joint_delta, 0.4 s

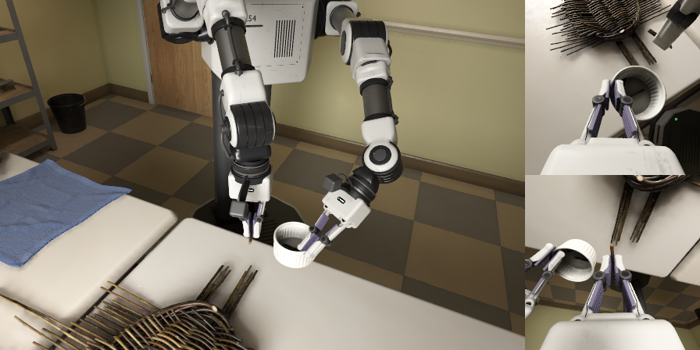R joints 119 -1 74 5 -44 26, 656 -224 147, 1 4 -100, -48 -88 -5, 4. L joints 97 -21 42 65 -45 -100, 715 -127 118, 17 -72 -67, -97 -22 0, 7. Torso joints 631. Camera 1154 -412 628, -77 31 -56, 35 94 4

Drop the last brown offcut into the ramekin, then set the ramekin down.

R472424444566478532496 L501500500500499501493
